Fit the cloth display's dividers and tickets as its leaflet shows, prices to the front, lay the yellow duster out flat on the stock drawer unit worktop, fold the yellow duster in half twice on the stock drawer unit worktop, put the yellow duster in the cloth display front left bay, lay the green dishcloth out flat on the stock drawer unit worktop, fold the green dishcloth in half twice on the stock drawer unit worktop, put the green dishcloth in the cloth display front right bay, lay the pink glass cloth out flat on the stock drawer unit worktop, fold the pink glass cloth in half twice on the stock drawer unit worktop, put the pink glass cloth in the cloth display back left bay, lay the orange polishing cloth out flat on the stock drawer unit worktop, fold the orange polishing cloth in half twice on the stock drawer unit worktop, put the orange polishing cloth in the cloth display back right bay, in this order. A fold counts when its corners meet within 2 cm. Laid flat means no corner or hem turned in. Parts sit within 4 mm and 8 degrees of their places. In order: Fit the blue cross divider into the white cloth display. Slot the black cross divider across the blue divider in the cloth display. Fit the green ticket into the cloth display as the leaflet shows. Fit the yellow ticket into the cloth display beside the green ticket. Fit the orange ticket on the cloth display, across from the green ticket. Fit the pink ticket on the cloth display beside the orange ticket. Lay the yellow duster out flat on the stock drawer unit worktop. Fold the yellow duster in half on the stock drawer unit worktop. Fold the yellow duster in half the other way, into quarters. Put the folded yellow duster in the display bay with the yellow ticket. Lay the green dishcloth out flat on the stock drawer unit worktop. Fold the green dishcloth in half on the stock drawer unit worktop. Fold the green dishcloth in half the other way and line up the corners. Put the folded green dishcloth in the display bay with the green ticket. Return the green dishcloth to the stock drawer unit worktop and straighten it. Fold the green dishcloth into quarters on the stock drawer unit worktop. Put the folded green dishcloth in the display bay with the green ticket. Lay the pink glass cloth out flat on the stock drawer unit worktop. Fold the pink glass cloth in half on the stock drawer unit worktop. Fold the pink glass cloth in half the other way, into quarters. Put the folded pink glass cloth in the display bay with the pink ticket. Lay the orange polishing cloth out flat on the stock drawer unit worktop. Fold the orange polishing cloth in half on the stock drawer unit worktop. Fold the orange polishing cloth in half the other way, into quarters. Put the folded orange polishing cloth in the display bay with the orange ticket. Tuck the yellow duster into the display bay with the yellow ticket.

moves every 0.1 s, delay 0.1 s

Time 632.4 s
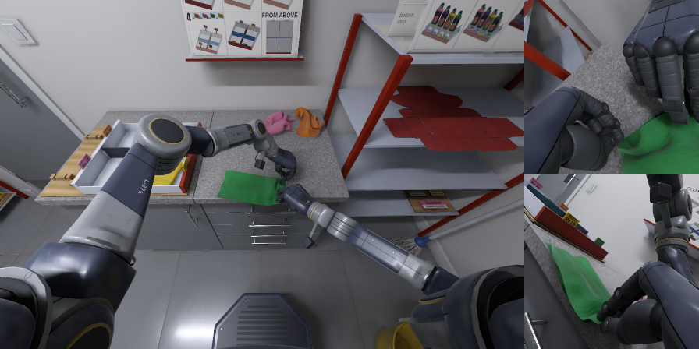C552 R516654341454576546443435551000t512537626i522544623m506548624r490543556l478541551e607610253 L521650365500600500400500506000t516441613i523449621m505455615r490459566l479460559e450564317 E500552

L498488499
L498491499m501480509
L498494499
hold
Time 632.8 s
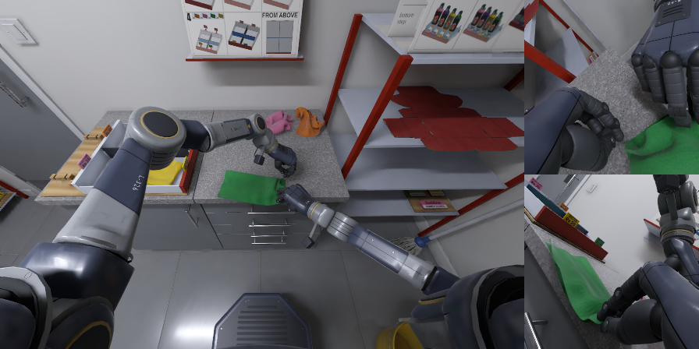C552 R516654341454576546443435551000t512537626i522544623m506548624r490543556l478541551e607610253 L520646365500600500400500506000t516442613i523449621m505455615r490460566l479460559e449561317 E500552

Lt499534511
Lm501481509
hold
hold
Lm501480510
Lm501481509
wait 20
L498500497500501500500t499529511i501487504m501483508
L497500495500502500500t499535511i502480505m501475510
L496500494500503500500t500540511i501471505m501471510
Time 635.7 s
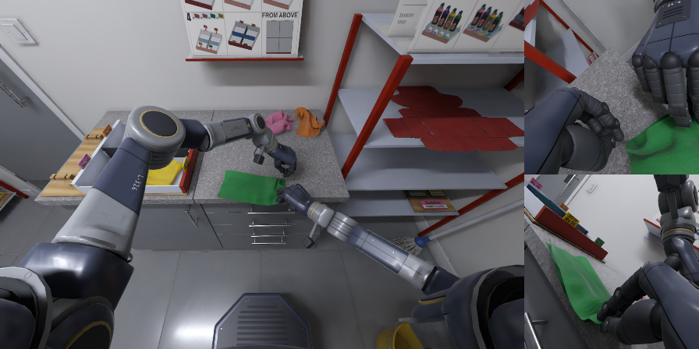C552 R516654341454576546443435551000t512537626i522544623m506548624r490543556l478541551e607610253 L520647364500600500400500507000t516442613i523450621m505454615r490460566l479460559e449561317 E500552

L495501495500504500500i502472505m501464511
L496503495i502473505
L497503495t498529503i499485500m501480503
L498501496
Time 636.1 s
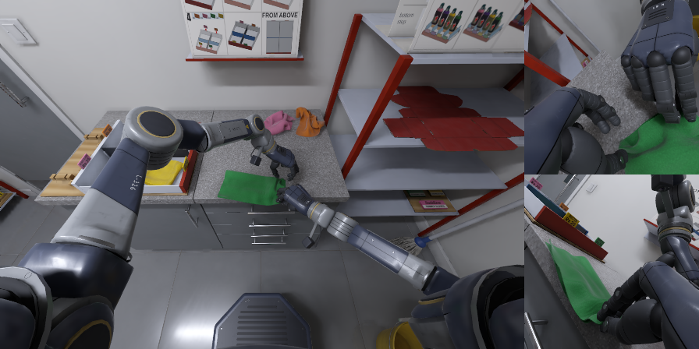C552 R516654341454576546443435551000t512537626i522544623m506548624r490543556l478541551e607610253 L519648363500600500401500511043t516479624i525422626m506420625r490460566l479460559e447562317 E500552

Lt499509500
L499499499
hold
Lt500495500i500504500m500504500
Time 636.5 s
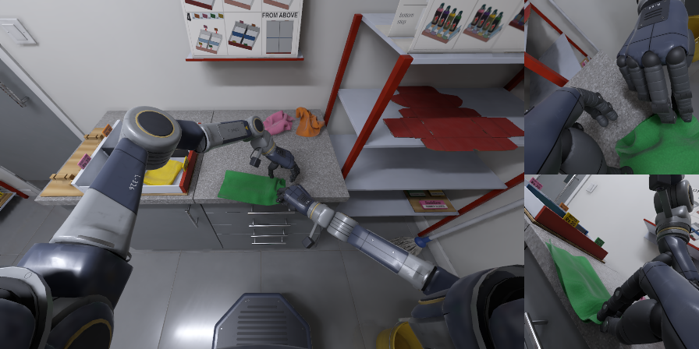C552 R516654341454576546443435551000t512537626i522544623m506548624r490543556l478541551e607610253 L518648362500600500401500511060t515491624i524416625m506416625r490460566l479460559e447561317 E500552

L499501498t500493500i500503500m500503500
L500503498t501483499i499507500m500507499r500500498l500500498
L500505498t500494500i500506500m500506500r500499500l500501501
L500506499t500497500i500510500m500510500r500500501
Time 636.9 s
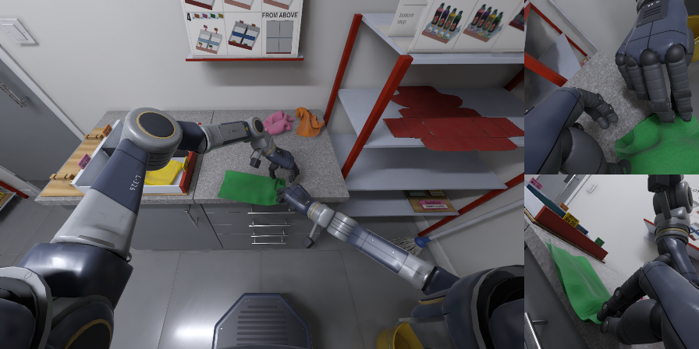C552 R516654341454576546443435551000t512537626i522544623m506548624r490543556l478541551e607610253 L519649362500600500401500511041t515478624i523422625m506422625r490460565l479461558e448563317 E500552

L499506499t500499500i500505500m500504500
L499506498i500505500m500505500
L499507498t501489498i500505499m500505499r500500499l500499499
L500507499t500499500i500502500m500502500r499500500l500499500
